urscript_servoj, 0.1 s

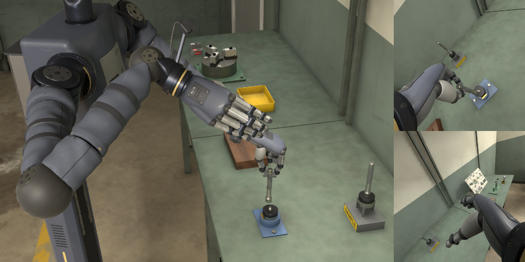R joints 73 70 -45 138 -130 87 -54, 510 -251 506, 63 50 -60, 64 -77 3, 96, tips 15 -12 123, 21 106 124, 4 106 125, -13 107 122, -28 104 102. L joints 41 9 -56 99 6 -97 60, 535 -5 171, 0 1 -100, -100 -8 0, 2, tips 15 -34 124, 16 -57 126, 7 -45 63, -10 -43 56, -22 -42 51. Torso joints 863. Base. Camera 634 -1154 1023, -21 82 -53, 97 22 -5
servoj([1.2708, 1.2237, -0.7898, 2.4017, -2.2758, 1.5110, -0.9462]) # right
rq_move(0) # right
set_thumb([0.015, -0.012, 0.123]) # right
set_index([0.021, 0.106, 0.124]) # right
set_middle([0.004, 0.106, 0.125]) # right
set_ring([-0.013, 0.107, 0.122]) # right
set_little([-0.028, 0.104, 0.102]) # right
servoj([0.7106, 0.1527, -0.9774, 1.7314, 0.1120, -1.6888, 1.0495]) # left
rq_move(251) # left
set_thumb([0.015, -0.034, 0.124]) # left
set_index([0.016, -0.057, 0.126]) # left
set_middle([0.007, -0.045, 0.063]) # left
set_ring([-0.010, -0.043, 0.056]) # left
set_little([-0.022, -0.042, 0.051]) # left
set_torso([0.863])
set_base([0.000, 0.000, 0.0000])

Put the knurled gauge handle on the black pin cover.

servoj([1.2726, 1.2213, -0.7897, 2.4031, -2.2756, 1.5143, -0.9453]) # right
servoj([0.7103, 0.1404, -0.9907, 1.7079, 0.1089, -1.6495, 1.0348]) # left
rq_move(255) # left
set_thumb([0.018, -0.046, 0.121]) # left
set_index([0.018, -0.045, 0.122]) # left
set_ring([-0.011, -0.043, 0.055]) # left
set_little([-0.021, -0.042, 0.051]) # left
